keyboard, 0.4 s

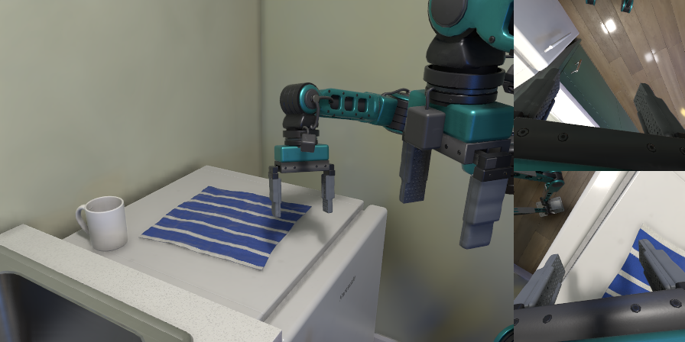R 83 396 782, 2 96 -27, -97 -5 -23, 94. L 194 222 428, 0 100 0, 28 0 -96, 94. Camera 511, -1 38 93, 100 1 0

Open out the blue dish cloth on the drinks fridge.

R> a34 f27 s8 i6 e19 l5
